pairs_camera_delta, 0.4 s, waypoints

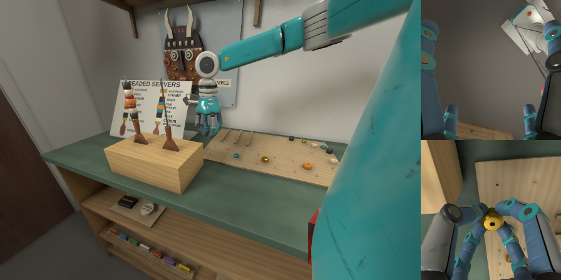R -5 -25 503, 0 90 44, 94 -15 30, 18, tips 0 -14 124, 16 0 124, 0 17 124, -15 0 123. L -390 -171 -42, 0 90 44, 66 -33 67, 126, tips 0 73 123, 73 0 123, 0 -73 123, -73 0 123. Base. Head -49 26. Camera 1102, 0 -90 -44

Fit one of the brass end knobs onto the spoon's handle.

R: position x=-22 y=-47 z=-19 rotation rx=-0.5 ry=-15.9 rz=-7.8 grip=-14 thumb thumb_x=+0 thumb_y=+14 thumb_z=-8 index index_x=-20 index_y=+0 index_z=-11 middle middle_x=+1 middle_y=-21 middle_z=-11 ring ring_x=+17 ring_y=+0 ring_z=-10 | L: position x=+0 y=+0 z=+0 rotation rx=-0.1 ry=-0.2 rz=-0.1 | base forward=+0 left=+0 turn_left=+0.0
